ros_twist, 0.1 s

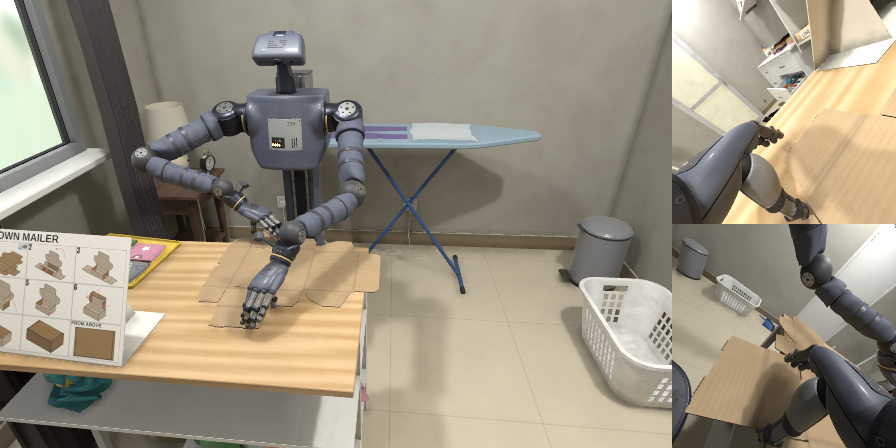R 342 -34 22, 6 23 -97, 20 95 24, 96, tips 17 -9 122, 21 106 124, 4 106 125, -13 107 122, -28 105 102. L 756 56 25, 22 -9 -97, -89 38 -23, 96, tips 16 9 123, 21 -106 124, 4 -106 125, -13 -107 122, -28 -104 102. Base. Camera 1597 385 745, -87 -13 -47, -12 99 -3

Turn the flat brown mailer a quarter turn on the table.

right_twist: {linear: {x: 0.032, y: -0.010, z: 0.072}, angular: {x: 0.02, y: -0.01, z: -0.04}}
right_gripper: {position: 0.096}
right_thumb: {thumb_x: 0.000, thumb_y: 0.000, thumb_z: 0.000}
right_index: {index_x: 0.000, index_y: 0.000, index_z: 0.000}
right_middle: {middle_x: 0.000, middle_y: 0.000, middle_z: 0.000}
right_ring: {ring_x: 0.000, ring_y: 0.000, ring_z: 0.000}
right_little: {little_x: 0.000, little_y: 0.000, little_z: 0.000}
left_twist: {linear: {x: -0.030, y: 0.010, z: 0.069}, angular: {x: 0.01, y: -0.02, z: -0.04}}
left_gripper: {position: 0.096}
left_thumb: {thumb_x: 0.000, thumb_y: 0.000, thumb_z: 0.000}
left_index: {index_x: 0.000, index_y: 0.000, index_z: 0.000}
left_middle: {middle_x: 0.000, middle_y: 0.000, middle_z: 0.000}
left_ring: {ring_x: 0.000, ring_y: 0.000, ring_z: 0.000}
left_little: {little_x: 0.000, little_y: 0.000, little_z: 0.000}
cmd_vel: {linear: {x: 0.000, y: 0.000}, angular: {z: 0.00}}
